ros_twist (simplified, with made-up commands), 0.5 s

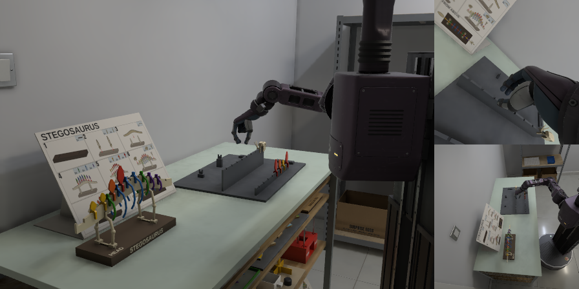R 316 -507 167, 1 -1 -100, 91 -42 2, 15, tips 12 25 105, 20 53 106, 5 53 106, -8 34 55, -18 33 50. Base. Camera 342 908 474, 4 -97 -22, -100 -4 0

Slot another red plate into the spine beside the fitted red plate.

twist: {linear: {x: -0.186, y: -0.100, z: -0.064}, angular: {x: 0.01, y: 0.01, z: 0.00}}
gripper: {position: 0.015}
thumb: {thumb_x: 0.000, thumb_y: 0.000, thumb_z: 0.000}
index: {index_x: 0.000, index_y: 0.000, index_z: 0.000}
middle: {middle_x: 0.000, middle_y: 0.000, middle_z: 0.000}
ring: {ring_x: 0.000, ring_y: 0.000, ring_z: 0.000}
little: {little_x: 0.000, little_y: 0.000, little_z: 0.000}
cmd_vel: {linear: {x: 0.000, y: 0.000}, angular: {z: 0.000}}
